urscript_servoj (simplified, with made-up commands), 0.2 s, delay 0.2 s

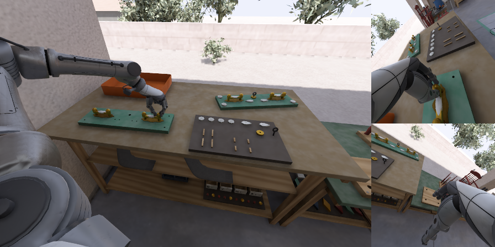R joints 16 136 -14 127 110 -36 35, 502 -451 254, 0 0 -100, 100 0 0, 104, tips 9 -10 133, 25 112 135, 7 113 135, -11 113 131. L joints 90 96 -100 106 124 -40 -36, 583 454 67, 0 1 -100, -67 74 0, 11, tips 16 -36 134, 26 -64 136, 7 -62 136, -11 -47 60. Torso joints 571. Base. Head 29 39. Camera 129 42 482, 68 38 -63, 49 -87 0
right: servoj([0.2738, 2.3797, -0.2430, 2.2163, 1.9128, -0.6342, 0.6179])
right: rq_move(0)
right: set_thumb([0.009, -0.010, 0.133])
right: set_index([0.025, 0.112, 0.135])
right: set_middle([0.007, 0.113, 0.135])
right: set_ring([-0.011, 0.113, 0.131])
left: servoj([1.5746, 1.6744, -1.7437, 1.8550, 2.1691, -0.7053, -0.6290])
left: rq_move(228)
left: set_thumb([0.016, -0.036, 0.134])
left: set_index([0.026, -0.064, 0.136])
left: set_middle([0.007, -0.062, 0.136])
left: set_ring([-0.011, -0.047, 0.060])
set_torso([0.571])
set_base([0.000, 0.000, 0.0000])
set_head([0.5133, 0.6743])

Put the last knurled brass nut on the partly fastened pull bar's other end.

right: servoj([0.2768, 2.3809, -0.2467, 2.2184, 1.9127, -0.6326, 0.6180])
left: servoj([1.4115, 1.4476, -1.4744, 1.4444, 2.4553, -1.3734, -1.5485])
left: rq_move(255)
left: set_thumb([0.012, -0.049, 0.130])
left: set_index([0.024, -0.054, 0.132])
left: set_middle([0.007, -0.057, 0.134])
left: set_ring([-0.011, -0.046, 0.061])
set_head([0.5107, 0.6748])
